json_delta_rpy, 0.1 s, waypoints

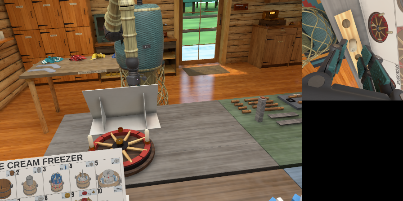R 466 -154 118, 0 0 -100, 73 -68 0, 34. Base. Camera 1771 -343 696, -88 20 -43, 24 97 -5

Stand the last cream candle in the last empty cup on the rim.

{"arm": {"position": {"x": 0.1, "y": -0.2, "z": -14.1}, "rotation": {"roll": -0.2, "pitch": -0.2, "yaw": 0.0}}, "base": {"forward": -0.1, "left": 0.0, "turn_left": 0.0}}
